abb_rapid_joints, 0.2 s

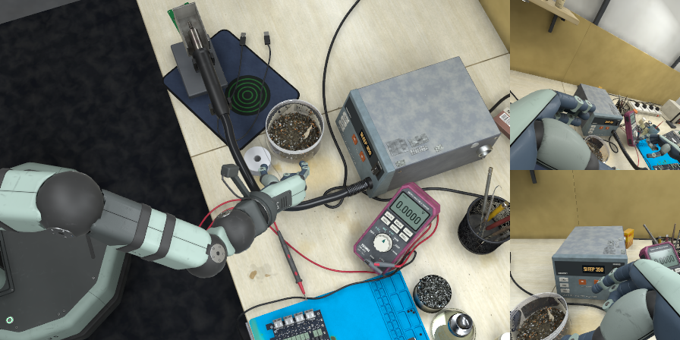R joints 117 26 -14 69 -51 -3 27, 648 -292 178, 20 76 -62, 97 -25 0, 38, tips 13 5 105, 13 74 106, 5 36 62, -8 34 55. L joints 143 46 27 104 -18 -17 23, 543 105 382, -7 -97 -23, -99 4 14, 81, tips 13 10 103, 18 -89 104, 3 -89 105, -11 -90 102. Torso joints 679. Camera 461 -757 1355, 11 37 -92, 94 -33 -3
T_ROB_R: MoveAbsJ [116.7,26.4,-14.2,68.8,-50.8,-2.6,26.8], vmax, fine, tool0;
T_ROB_R: g_MoveTo 37.9;
T_ROB_R: Set_thumb [12.8,4.6,104.5];
T_ROB_R: Set_index [12.6,73.8,105.6];
T_ROB_R: Set_middle [5.0,36.5,62.5];
T_ROB_R: Set_ring [-8.3,33.9,55.0];
T_ROB_L: MoveAbsJ [142.9,46.3,26.8,104.1,-18.2,-16.9,23.5], vmax, fine, tool0;
T_ROB_L: g_MoveTo 80.6;
T_ROB_L: Set_thumb [12.6,10.3,103.3];
T_ROB_L: Set_index [17.8,-89.0,104.3];
T_ROB_L: Set_middle [3.3,-89.5,105.3];
T_ROB_L: Set_ring [-10.6,-90.1,102.1];
Set_torso [678.9];

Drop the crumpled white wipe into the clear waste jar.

Stop;
